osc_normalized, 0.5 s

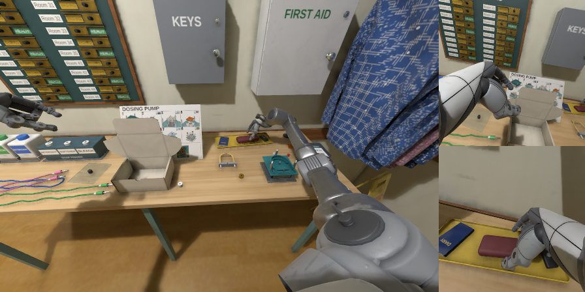R 747 -586 851, 20 39 -90, 87 -49 -2, 49, tips 11 6 134, 16 96 135, 7 47 81, -11 43 71. L 681 197 1170, 14 -73 -67, -98 1 -21, 26, tips 14 -21 134, 16 -81 135, 7 -47 80, -11 -43 71. Base. Head -28 37. Camera 133 -42 1358, 71 -38 -60, -47 -88 0

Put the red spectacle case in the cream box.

[0.007, 0.012, -0.144, 0.000, 0.000, 0.000, 0.06, 0.000, 0.000, 0.000, 0.000, 0.000, 0.000, 0.000, 0.000, 0.000, 0.000, 0.000, 0.000, 0.000, 0.000, 0.000, 0.000, 0.000, 0.000, 0.49, 0.000, 0.000, 0.000, 0.000, 0.000, 0.000, 0.000, 0.000, 0.000, 0.000, 0.000, 0.000, 0.000, 0.000, 0.000, 0.000, 0.000]
